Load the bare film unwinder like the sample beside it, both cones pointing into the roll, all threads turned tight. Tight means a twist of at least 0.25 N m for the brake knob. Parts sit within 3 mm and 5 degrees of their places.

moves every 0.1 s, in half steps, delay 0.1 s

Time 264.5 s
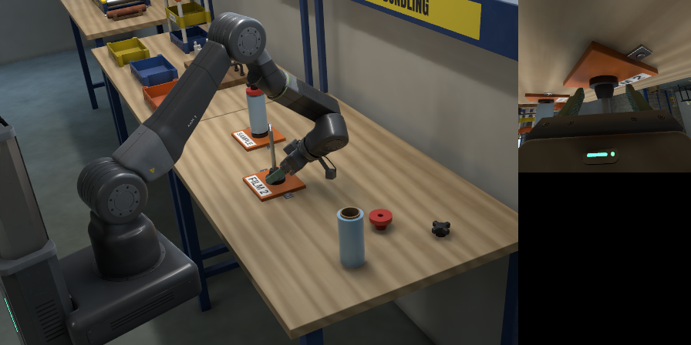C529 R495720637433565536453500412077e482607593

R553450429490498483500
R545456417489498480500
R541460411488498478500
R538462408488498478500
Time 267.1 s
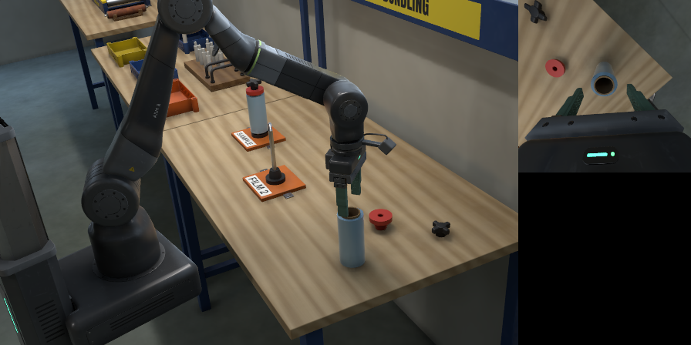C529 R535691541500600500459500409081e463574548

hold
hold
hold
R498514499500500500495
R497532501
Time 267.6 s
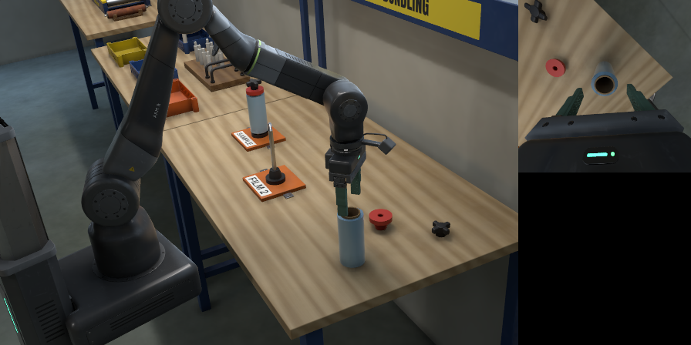C529 R535691542500600500459500409081e463574548

R497540501
R497538501
R498536499501500498500
R498530499
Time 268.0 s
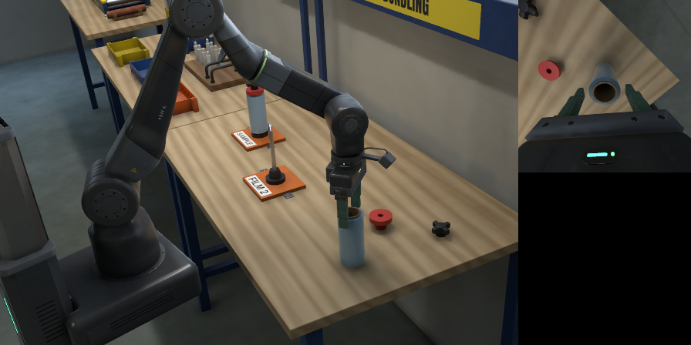C529 R535700542499600500459500409076e467577549

R496516500
R496504500
hold
R498498499500500500476
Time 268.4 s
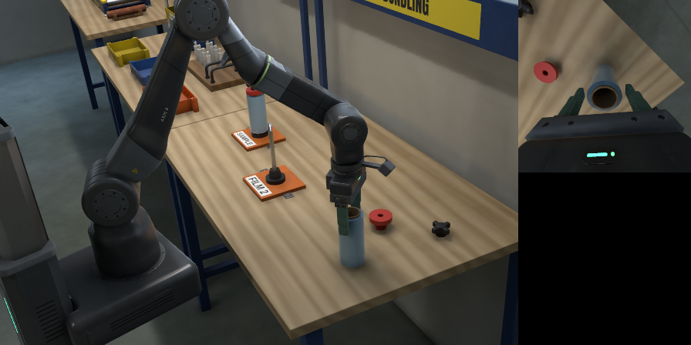C529 R535703542500600500459500409076e470579549

hold
hold
hold
hold
hold
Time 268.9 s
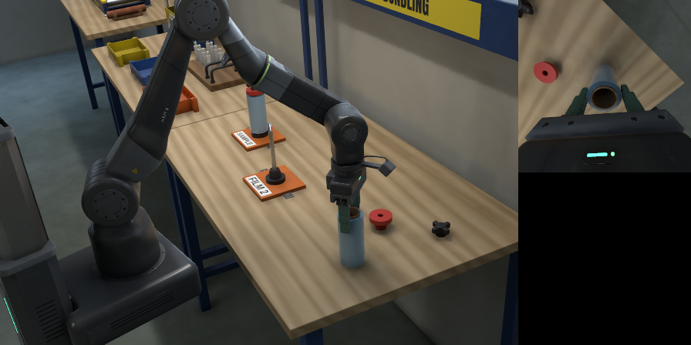C529 R535703542500600500459500409057e470579549

R497494501
R497474503
R494452510500498500494
R483438532
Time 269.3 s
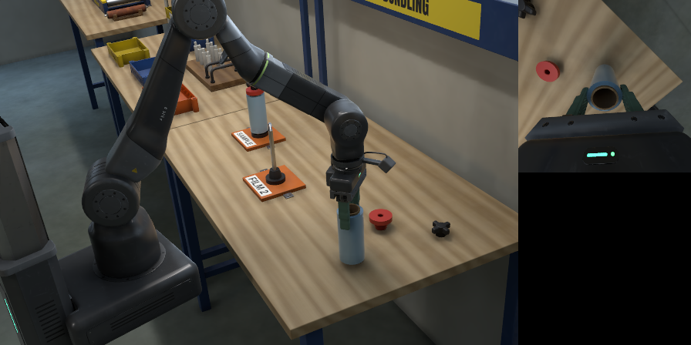C529 R535700542500600500459500409058e469578549

R475430555500496500500
R469432569
R464438576500496500500
R463444580500496500500
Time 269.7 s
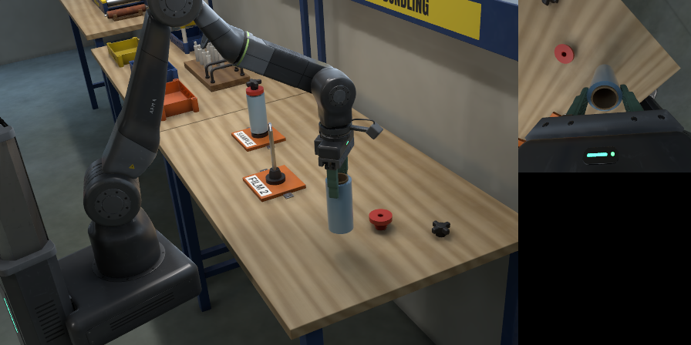C529 R530685555500600500461500408058e457572552

R463448580500496500500
R462450582501496498500
R461452583503496499500
R461454583502496501500
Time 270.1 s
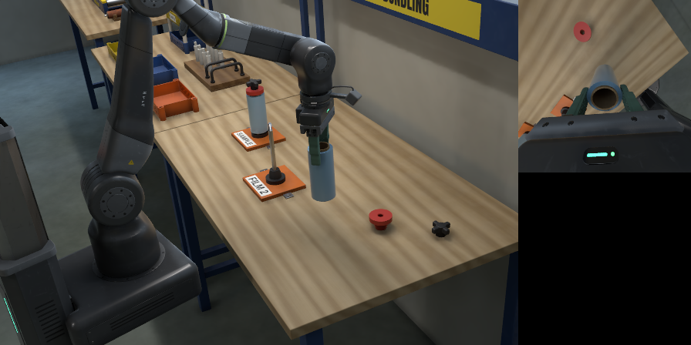C529 R521674573500600500464500407058e445567556

R463456584500496500500
R462458586500496500500
R461458588502496501500
R460460585502496501500
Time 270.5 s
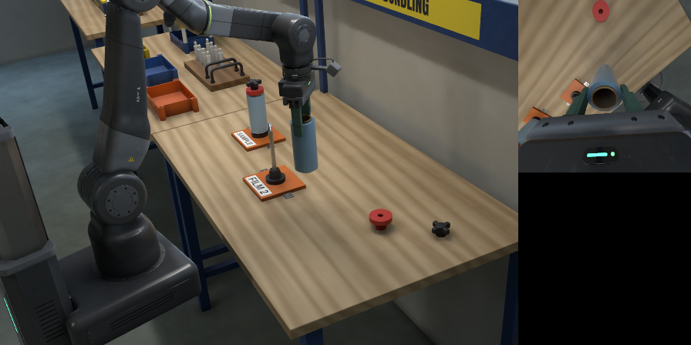C529 R513665592500600499467499406057e438565559

R460462585500496500500
R461464588500496500500
R461466588502496501500
R461468588502496501500
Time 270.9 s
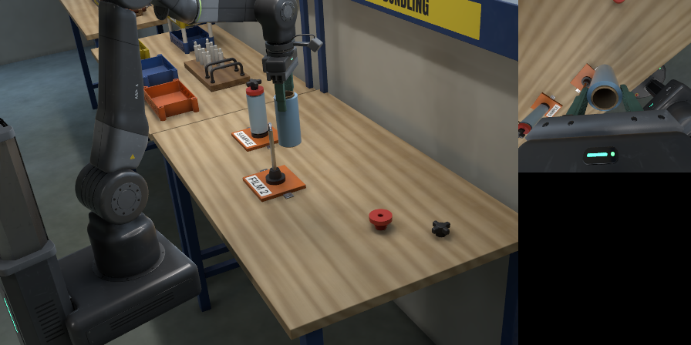C529 R505657611500600499470499405057e433565563

R460470587500496500500
R460474587500496500500
R464482582502496501500
R473496560
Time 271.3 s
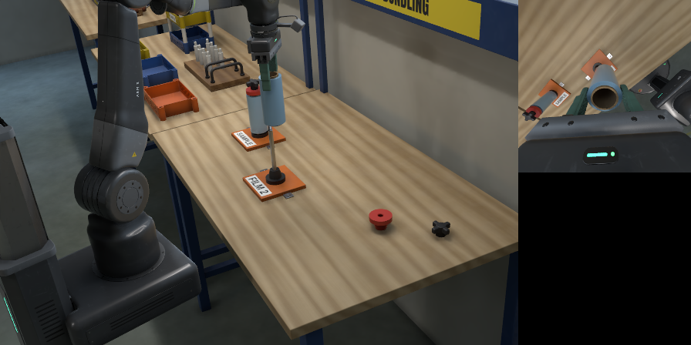C529 R496651631500600499473499404057e431566569

R482506538503498499500
R491506516
R497500503500500500500
hold
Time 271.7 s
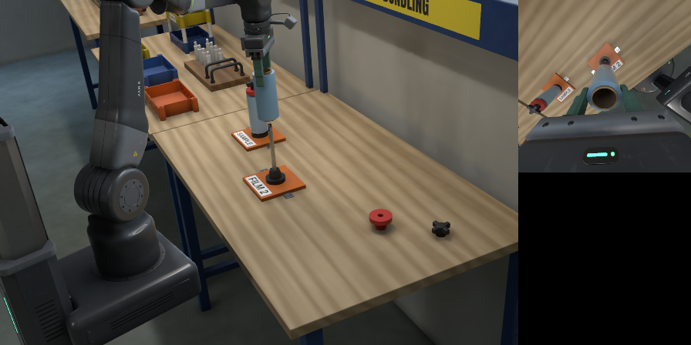C529 R493652639500600500474500403057e431568574

hold
hold
R500496496
R500496494
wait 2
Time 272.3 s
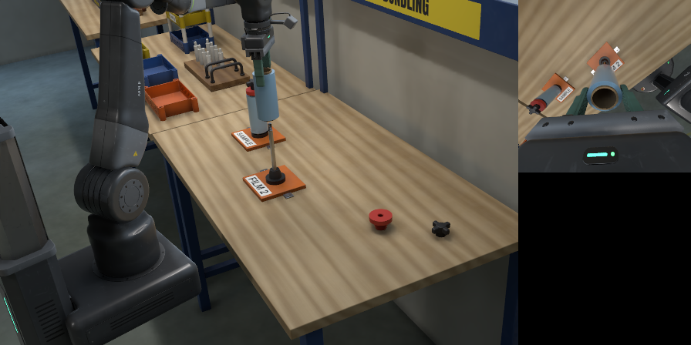C529 R493652638500600500474500403057e431568574

hold
R500522496
R500550496
R499576497
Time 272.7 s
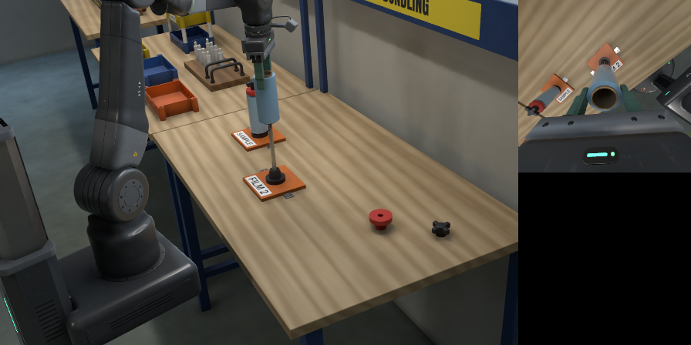C529 R493656638500600500474500403057e432568574

R499594497
R499602497
R499598497
R499586497
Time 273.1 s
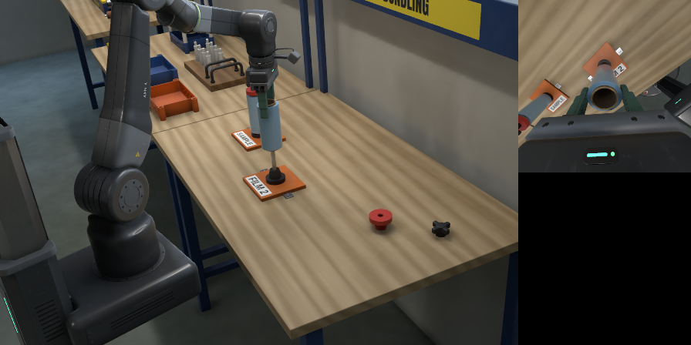C529 R493677638500600500474500403057e436571580

R499572497
R499554497
R499538497
R498530499
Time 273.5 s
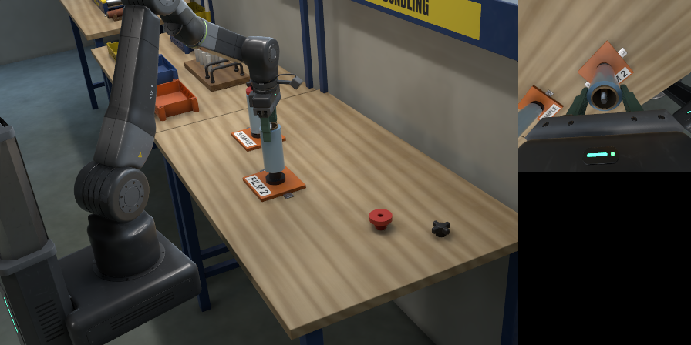C529 R493692638500600500474500403057e440576587

R499528497500500500520
R499516497
hold
hold
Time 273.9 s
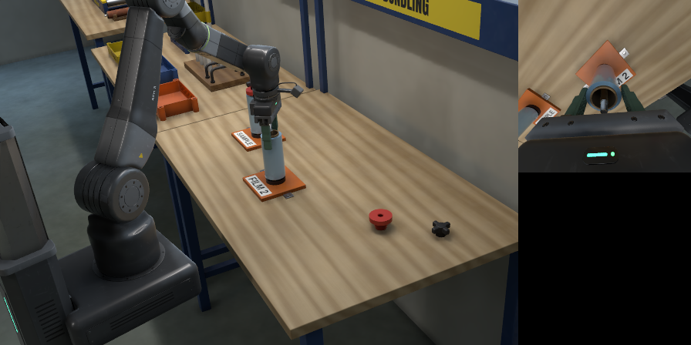C529 R493697638500600500474500403072e442578590

hold
hold
hold
R499474497
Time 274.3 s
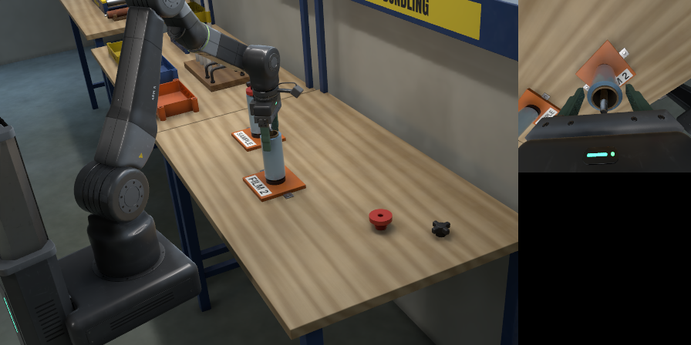C529 R493697638500600500474500403077e442578590

R499450497500500500503
R506442490500498500500
R517450479
R538466460500498500500
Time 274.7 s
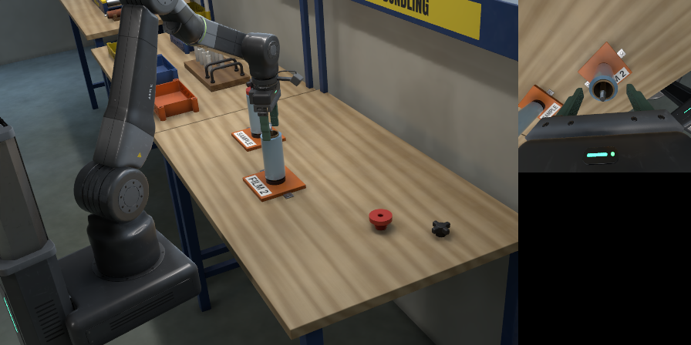C529 R494687637500600500475500403080e440575586

R555484441500496500500
R567500428500494500500
R569510427500494500500
R567518426500496500500
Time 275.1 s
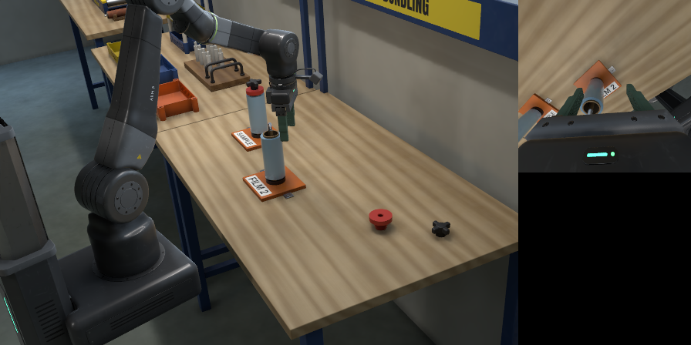C529 R507685624500600500478500402080e444574580

R567522426500496500500
R567526426501496498500
R569526429499496497500
R566528430498494499500
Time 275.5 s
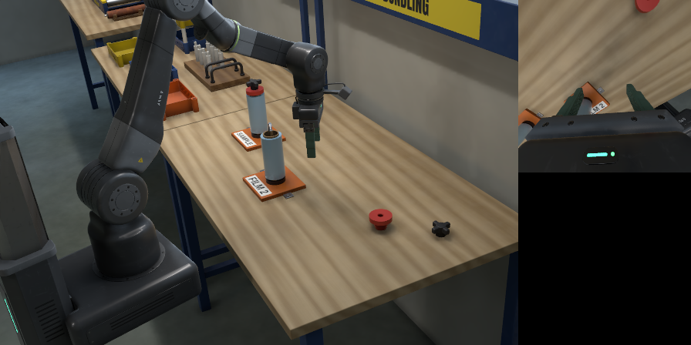C529 R523690608500600501481500402080e454576576

R566532430
R566536430500496500500
R563536431501494498500
R563538433
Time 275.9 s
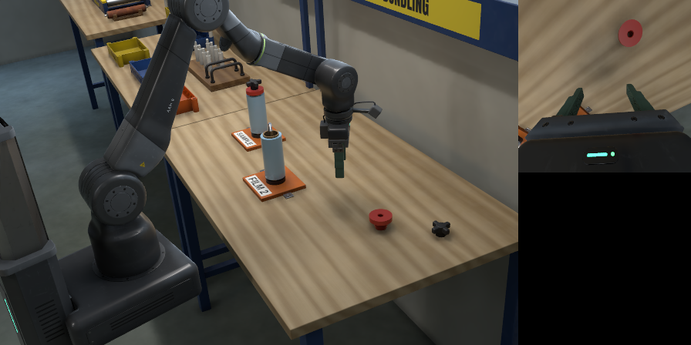C529 R538698592499600500485500401080e466582573

R563542433498496499500
R559546436498494499500
R554546442
R539542458501498498500
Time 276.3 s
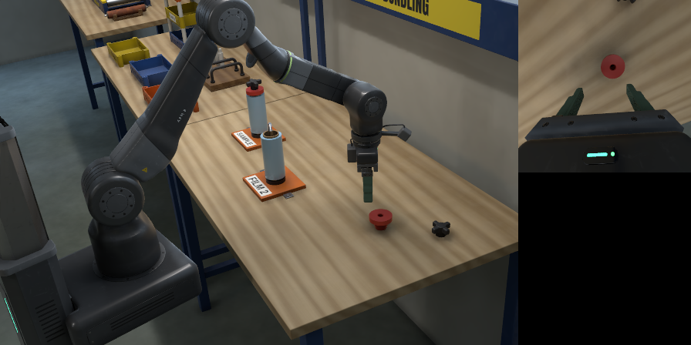C529 R551708578499600500489500401080e479590568

R524536473501498498500
R509520489
hold
hold
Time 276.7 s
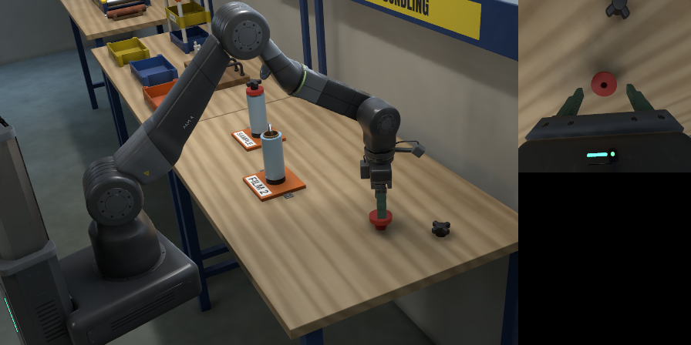C529 R557715573500600500490500401080e486596566

hold
hold
R497498501
R497498503
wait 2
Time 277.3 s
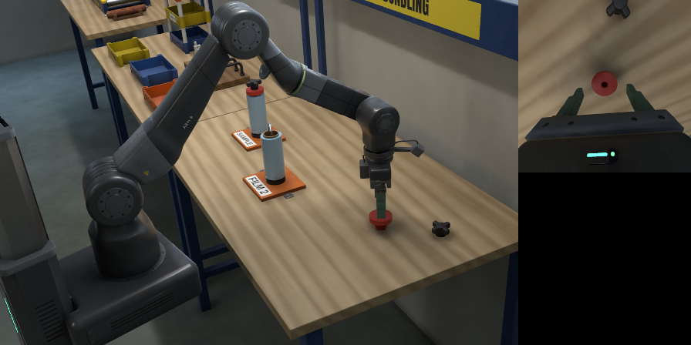C529 R556714573500600500490500401080e485596566

hold
R498516499500500500494
R500534500
R500540500
R497534501
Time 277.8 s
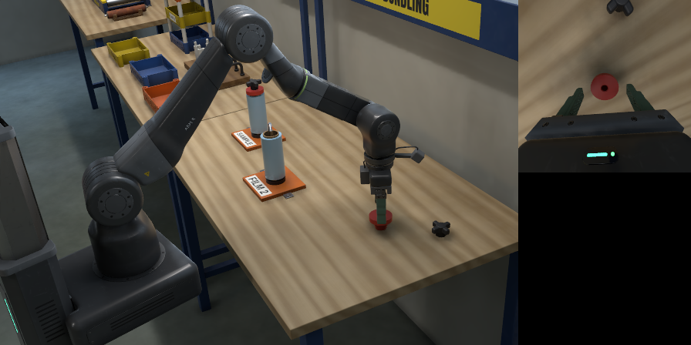C529 R557720573500600500490500401080e487598567

R496520500
R498504499
R498498499
R498498499500500500473
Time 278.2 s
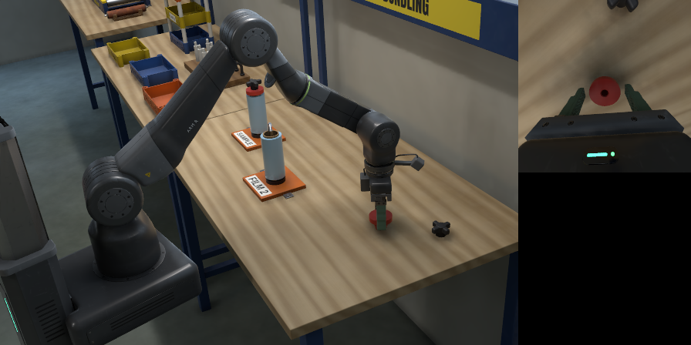C529 R556723573500600500490500401074e489601568

hold
hold
hold
R497494501500500500492
R497476503500498500500
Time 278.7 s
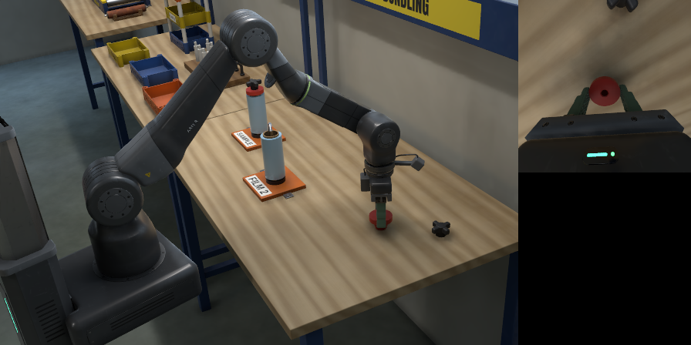C529 R556723573500600500490500401055e489601567

R491452507
R476434522500498500500
R460428540500496500500
R451430551498496499500
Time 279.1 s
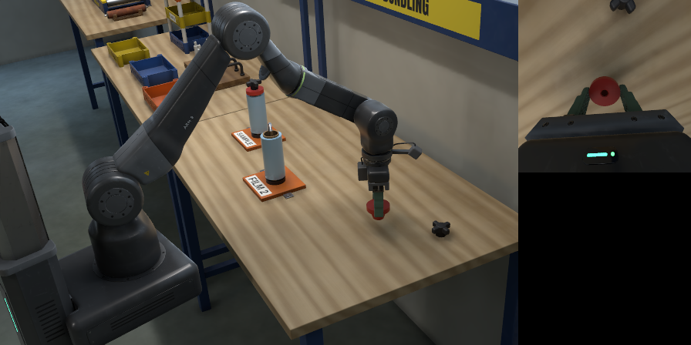C529 R554715575500600500491500400055e484595567

R445436555500496500500
R441440560500496500500
R438444561500496500500
R438446561499494502500
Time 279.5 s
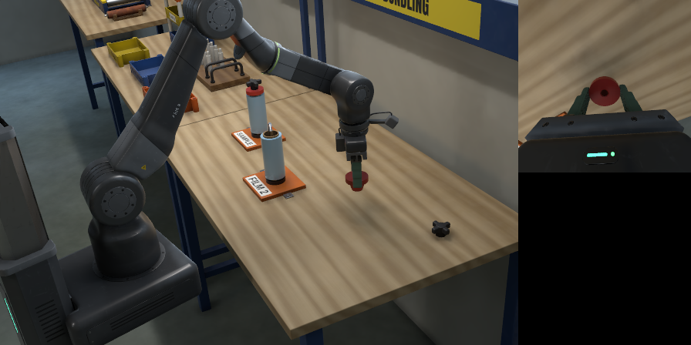C529 R544702586500600500494500400055e471585571

R438448561
R437452563502496501500
R436452565502496501500
R435454564500496500500
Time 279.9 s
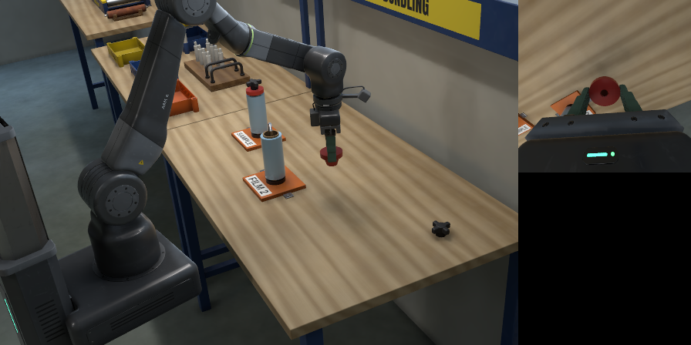C529 R529689601500600500498500400055e458577573

R434456566500494500500
R436458566
R436460566502496501500
R434464566502496501500
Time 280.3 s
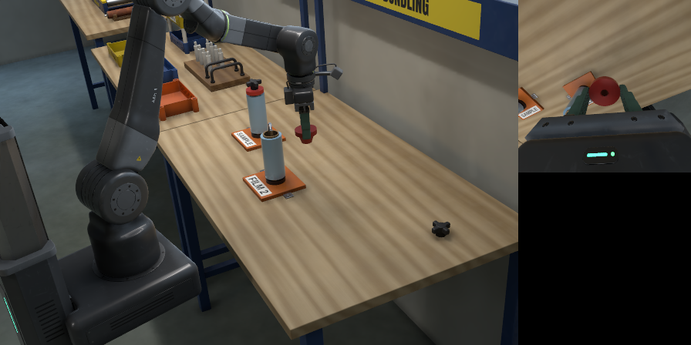C529 R515679616500600500501500400055e447573575

R434466566500496500500
R435472564500496500500
R438480561502496501500
R453492545501496503500
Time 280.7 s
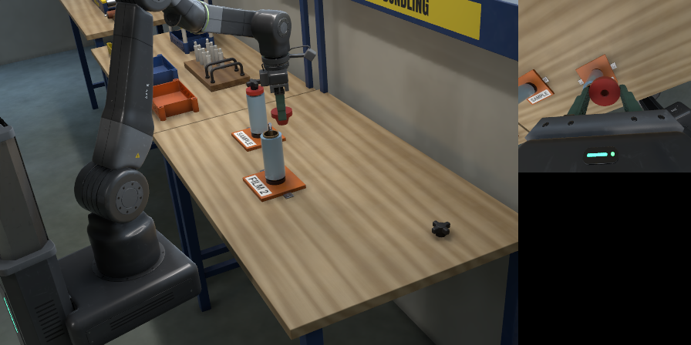C529 R500672631501600500504500400055e438571578

R471504527
R486506512
R495502502
hold
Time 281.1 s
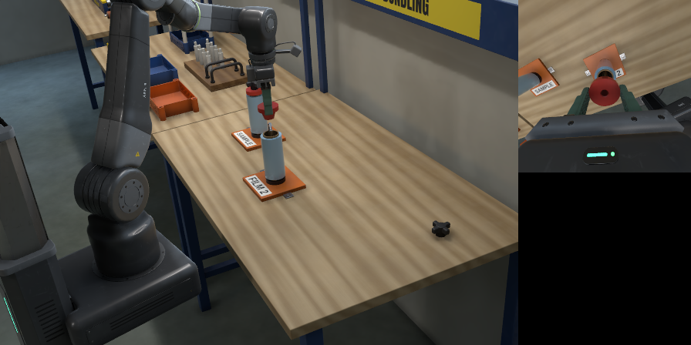C529 R493672638499600500506500400055e436571580

hold
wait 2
R500498494
hold
hold
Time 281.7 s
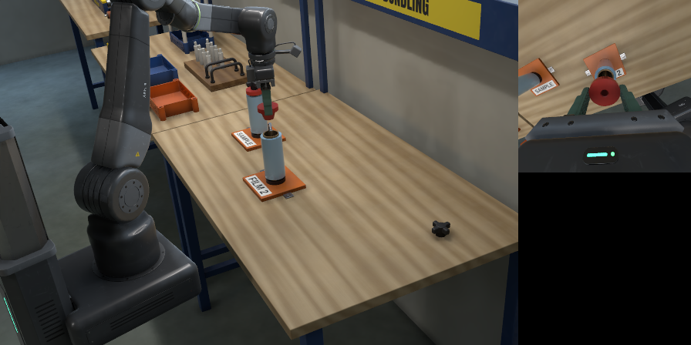C529 R493673638499600500506500400055e436571580

hold
R499510497
R497522497
R497526497
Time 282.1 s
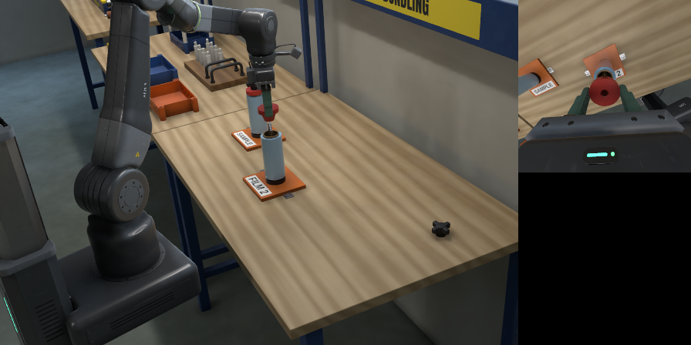C529 R493673638499600500506500400055e436571580

R498526499501500498500
R498528499
R499534497
R499536497
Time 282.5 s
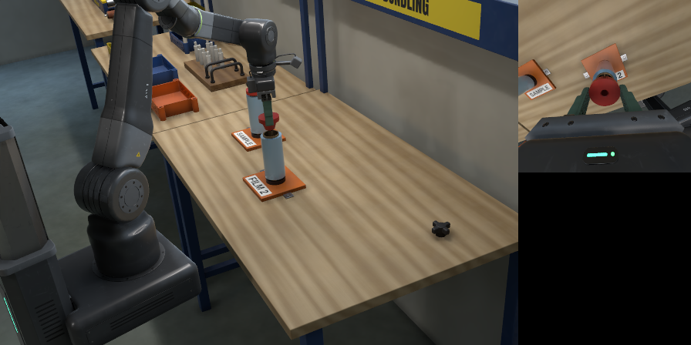C529 R493681638500600500506500400055e437572583

R499536497
R499530497
R499524497500500500521
R499512497
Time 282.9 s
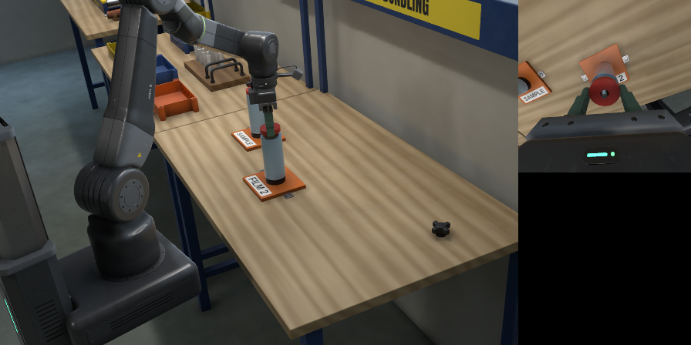C529 R493688638500600500506500400055e439575586

hold
hold
hold
hold
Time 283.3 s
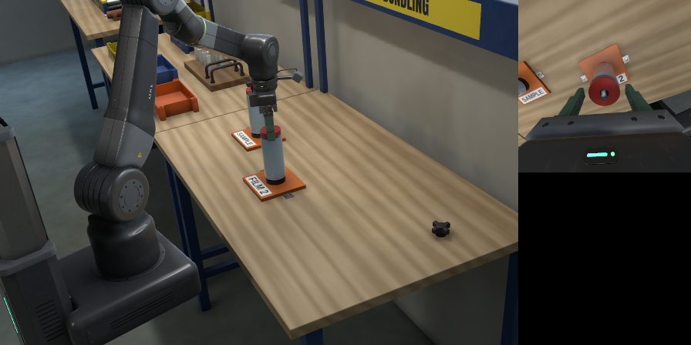C529 R493690638500600500506500400076e440575587

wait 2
R502474496
R506448492500502500500
R525442476500504500500
R547452459500506500500
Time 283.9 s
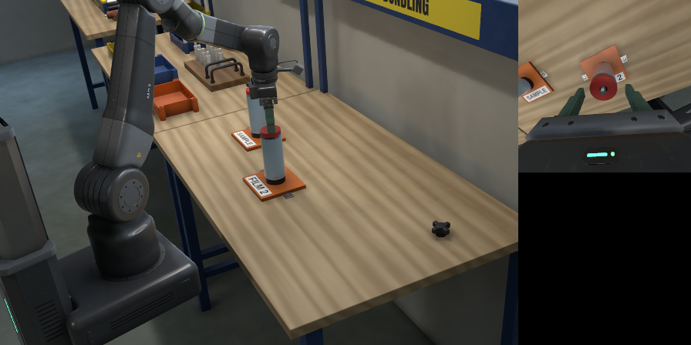C529 R495683637500600500505500400076e439574584

R566468445500508500500
R577484434500510500500
R583498430500510500500
R583508430500510500500
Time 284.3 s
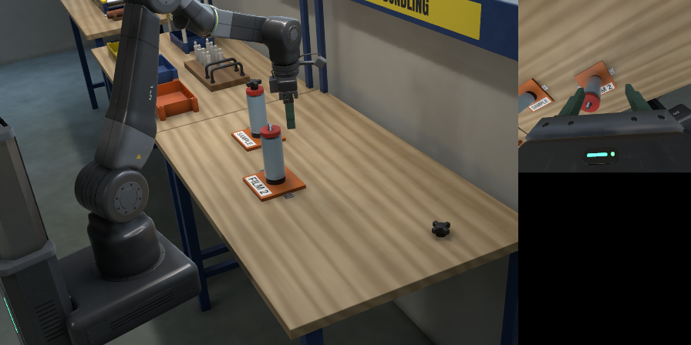C529 R510677624500600500498500400076e443572578

R583514430498510499500
R581518430498510499500
R580520432501510498500
R580522433501508498500
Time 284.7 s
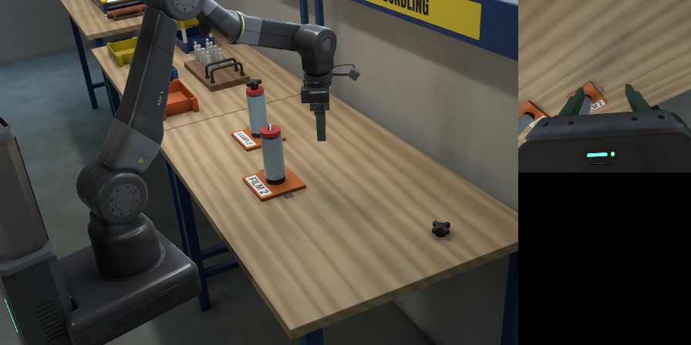C529 R529681609499600500491500400076e454576575

R580526433498508499500
R579530435498510499496
R579532435501510498500
R577532434501510498500
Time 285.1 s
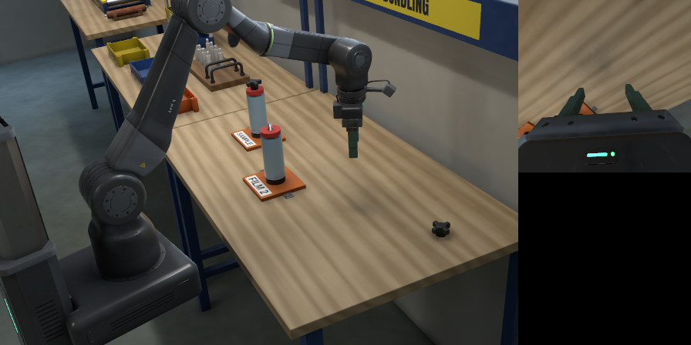C529 R547687595499600500484500401076e467583572

R577534434500510500500
R576536436500510500500
R575540438499508497500
R574542437499508497500
